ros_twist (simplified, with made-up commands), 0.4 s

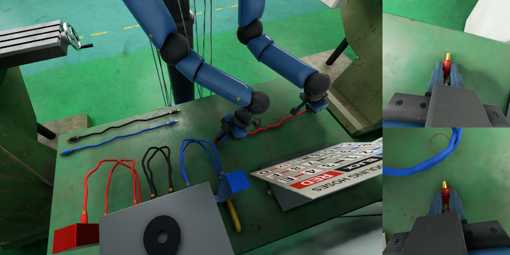R 466 15 33, 3 -49 -87, -100 -5 -1, 15. L 444 460 32, -2 50 -87, 100 5 0, 16. Base. Camera 723 -162 667, -48 12 -87, 29 96 -4

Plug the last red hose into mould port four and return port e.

right_twist: {linear: {x: -0.145, y: 0.004, z: 0.077}, angular: {x: 0.00, y: -0.24, z: 0.01}}
right_gripper: {position: 0.000}
left_twist: {linear: {x: -0.143, y: 0.001, z: 0.072}, angular: {x: 0.00, y: 0.00, z: 0.00}}
left_gripper: {position: 0.000}
cmd_vel: {linear: {x: 0.000, y: 0.000}, angular: {z: 0.000}}
